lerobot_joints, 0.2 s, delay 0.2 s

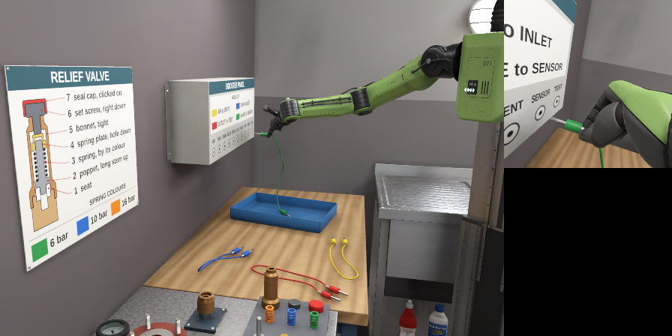R joints 2 65 77 -94 124, 340 -754 341, 10 -58 -81, -62 -67 40, 0, tips 16 38 124, 16 57 126, 7 45 64, -10 42 57. Torso joints 933. Base. Camera 1289 779 599, -48 -85 -22, -87 49 1
{"j1.pos": 1.6, "j2.pos": 65.2, "j3.pos": 76.5, "j4.pos": -94.4, "j5.pos": 124.3, "grip.pos": 0, "thumb_x.pos": 15.6, "thumb_y.pos": 38.2, "thumb_z.pos": 124.3, "index_x.pos": 16.0, "index_y.pos": 57.1, "index_z.pos": 125.8, "middle_x.pos": 6.5, "middle_y.pos": 45.1, "middle_z.pos": 63.7, "ring_x.pos": -9.9, "ring_y.pos": 42.4, "ring_z.pos": 57.0, "t1.pos": 932.9, "forward.pos": 0.0, "left.pos": 0.0, "turn_left.pos": 0.0}

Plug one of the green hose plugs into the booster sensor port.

{"j1.pos": 1.4, "j2.pos": 65.3, "j3.pos": 76.9, "j4.pos": -94.7, "j5.pos": 124.4, "grip.pos": 0, "thumb_x.pos": 16.4, "thumb_y.pos": 44.8, "thumb_z.pos": 122.2, "index_x.pos": 16.9, "index_y.pos": 50.5, "index_z.pos": 123.7, "middle_x.pos": 6.5, "middle_y.pos": 44.2, "middle_z.pos": 65.1, "ring_x.pos": -10.0, "ring_y.pos": 42.1, "ring_z.pos": 57.6, "t1.pos": 933.0, "forward.pos": 0.0, "left.pos": 0.0, "turn_left.pos": 0.0}
